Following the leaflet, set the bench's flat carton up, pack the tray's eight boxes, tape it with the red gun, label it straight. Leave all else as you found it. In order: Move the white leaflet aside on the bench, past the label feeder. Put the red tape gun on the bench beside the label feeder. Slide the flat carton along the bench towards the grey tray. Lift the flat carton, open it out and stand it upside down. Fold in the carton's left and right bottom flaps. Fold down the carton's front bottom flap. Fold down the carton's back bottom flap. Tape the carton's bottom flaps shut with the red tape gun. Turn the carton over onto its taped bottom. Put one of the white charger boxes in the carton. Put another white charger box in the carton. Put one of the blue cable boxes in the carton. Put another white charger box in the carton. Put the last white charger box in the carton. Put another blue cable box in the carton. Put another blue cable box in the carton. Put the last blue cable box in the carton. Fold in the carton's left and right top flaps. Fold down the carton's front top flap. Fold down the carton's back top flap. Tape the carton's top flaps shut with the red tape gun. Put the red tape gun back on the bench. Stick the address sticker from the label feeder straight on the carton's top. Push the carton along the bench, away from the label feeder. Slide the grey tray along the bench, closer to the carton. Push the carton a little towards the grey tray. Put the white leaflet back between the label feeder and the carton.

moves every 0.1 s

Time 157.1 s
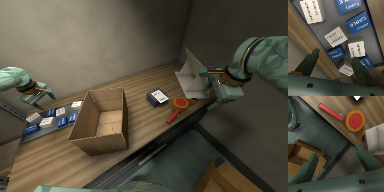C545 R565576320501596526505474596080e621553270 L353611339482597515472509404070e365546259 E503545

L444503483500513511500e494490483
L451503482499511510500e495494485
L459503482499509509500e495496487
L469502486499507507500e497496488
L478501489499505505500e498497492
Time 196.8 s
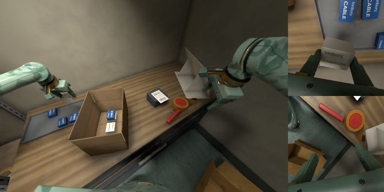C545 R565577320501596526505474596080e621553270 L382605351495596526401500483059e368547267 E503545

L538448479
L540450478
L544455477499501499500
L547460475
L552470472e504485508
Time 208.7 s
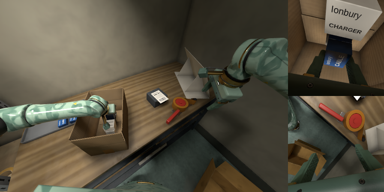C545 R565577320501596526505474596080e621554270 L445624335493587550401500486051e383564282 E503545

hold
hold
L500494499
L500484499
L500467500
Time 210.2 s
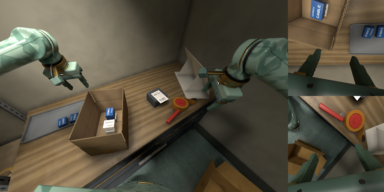C545 R565577320501596526505474596080e621554270 L419577338498597525402504480063e371540272 E503545

L442530506481495496500
L449542505482495496500
L454550504484496497500
L458555504485496498500
L461557504486497499500
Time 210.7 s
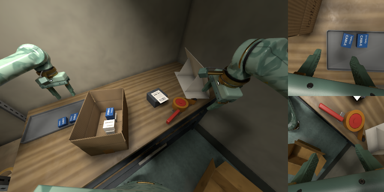C545 R565577320501596526505474596080e621554270 L389599342507599489405504470063e374546276 E503545

L467552503488497500500
L475541502492498500500
L485526501495499501500
L493512500
L499503500
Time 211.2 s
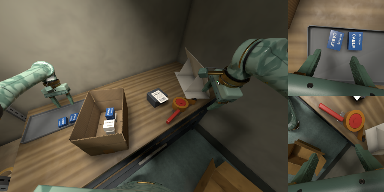C545 R565577320501596526505474596080e621554269 L377617342509596475406500467063e383554285 E503545

hold
hold
L503513496500500500494e498503497
L506526492500501500500e497509494
L507536489e497513493
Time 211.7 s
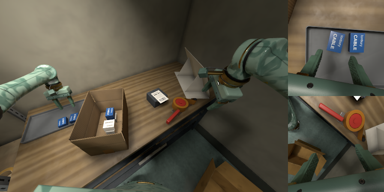C545 R565577320501596526505474596080e621554270 L379623341508596475405500467057e382556284 E503545

L506538489500501500500
L505535490
L504528492
L502521494
L501515496501500500500
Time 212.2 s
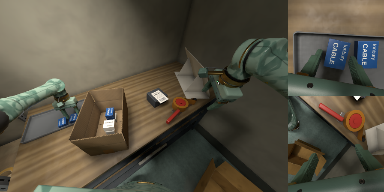C545 R565577320501596526505474596080e621554270 L381639336508596475405500468057e383563282 E503545

L501507498
hold
hold
L500500499500500500460
L500500500500500500460
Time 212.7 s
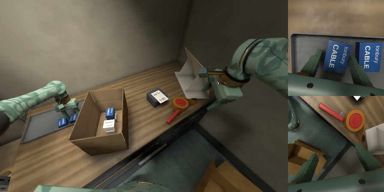C545 R565577320501596526505474596080e621554270 L381642336508597475405500468049e382564281 E503545

L500500500500500500460
L500499500500500500490
L500497499500500500490
L500488499500500500490
L500476501
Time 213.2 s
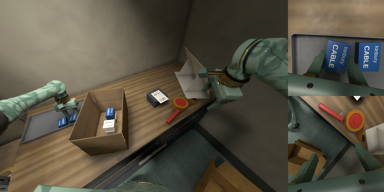C545 R565577320501596526505474596080e621554269 L381640335508597475405500468044e382563281 E503545

L498459507
L498447511
L504439508500501500500
L515438500500502500500e490471496
L525439489499502500500
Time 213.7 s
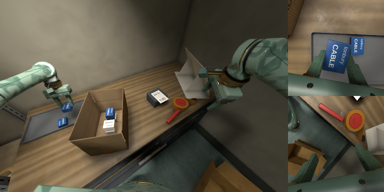C545 R565577320501597526505474596080e621554269 L383613339507597477405500470044e377551279 E503545

L532443480499503499500
L537447476499503499500
L540449474498503499500
L543453472498503499500
L547459471498504499500
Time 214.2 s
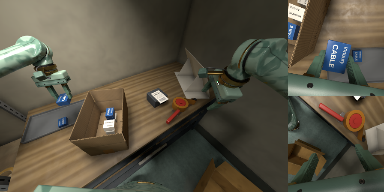C545 R565577320501597526505474596080e621554270 L400588329506597476403500474044e372539273 E503545

L552470468498504500500
L556481465499504500500
L558491463499504499500
L559499463499504499500
L558510464499503499500
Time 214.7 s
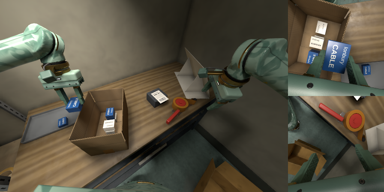C545 R565577320501596526505474596080e621554270 L431577310504597476402499482044e374534276 E503545

L554521466499503499500
L543538473e515515519
L530552481499502499500e514526516
L517563490
L507567496
